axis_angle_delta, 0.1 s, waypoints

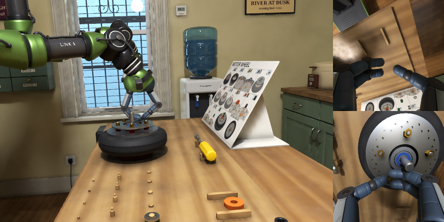R 472 23 108, 0 0 -100, -99 -10 0, 2, tips 0 -10 130, 12 9 131, -12 9 131. L 444 360 169, 0 0 -100, 49 87 0, 16, tips 0 17 129, 12 -16 131, -12 -16 131. Base. Camera 486 -800 284, 7 98 -18, 100 -8 -4

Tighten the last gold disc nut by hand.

right position: 0.0 0.0 -0.2; rotation: -0.16 -0.16 -0.97 0.2; gripper: 0.0; thumb: 0.0 0.3 -0.2; index: 0.0 -0.3 -0.1; middle: 0.0 -0.2 -0.1
left position: 0.0 0.0 0.0; rotation: 0.50 0.73 -0.47 0.2; gripper: 1.6; thumb: 0.0 0.0 0.0; index: 0.0 0.0 0.0; middle: 0.0 0.1 0.0
base: 0.0 0.0 0.0
